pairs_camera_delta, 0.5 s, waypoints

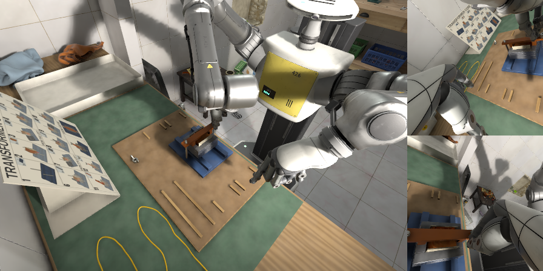R 40 -41 673, -3 67 74, -19 -73 66, 0, tips 17 41 135, 19 54 135, 7 47 79, -11 44 70. L 179 103 486, -3 67 74, 99 -6 10, 70, tips 9 8 133, 16 -108 136, 7 -47 80, -11 -44 72. Base. Camera 602, 3 -67 -74

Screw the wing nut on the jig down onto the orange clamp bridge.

R: position x=+0 y=-15 z=-10 rotation rx=+0.0 ry=+0.0 rz=+0.0 grip=+5 thumb thumb_x=-2 thumb_y=-9 thumb_z=-1 index index_x=-2 index_y=+15 index_z=+1 middle middle_x=+0 middle_y=+0 middle_z=+0 ring ring_x=+0 ring_y=+0 ring_z=+0 | L: position x=-19 y=-3 z=+8 rotation rx=+0.0 ry=+1.4 rz=+1.5 grip=-12 thumb thumb_x=+2 thumb_y=-11 thumb_z=+0 index index_x=+0 index_y=+7 index_z=+0 ring ring_x=+0 ring_y=+0 ring_z=+0 | base forward=+0 left=+0 turn_left=+0.0
